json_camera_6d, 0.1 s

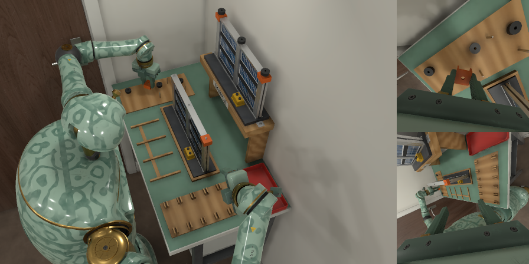R 83 147 1070, -25 -8 96, 26 95 15, 69. L -221 -214 1680, 0 61 79, 91 33 -25, 32. Base. Camera 1259, 1 -61 -79
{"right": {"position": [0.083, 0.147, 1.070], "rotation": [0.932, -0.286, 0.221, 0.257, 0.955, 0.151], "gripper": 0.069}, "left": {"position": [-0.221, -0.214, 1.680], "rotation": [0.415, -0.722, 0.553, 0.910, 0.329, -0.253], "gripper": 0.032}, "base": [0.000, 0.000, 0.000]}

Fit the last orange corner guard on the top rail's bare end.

{"right": {"position": [0.083, 0.147, 1.070], "rotation": [0.932, -0.286, 0.221, 0.257, 0.955, 0.151], "gripper": 0.069}, "left": {"position": [-0.215, -0.218, 1.662], "rotation": [0.559, -0.663, 0.498, 0.829, 0.443, -0.341], "gripper": 0.027}, "base": [0.000, 0.000, 0.000]}
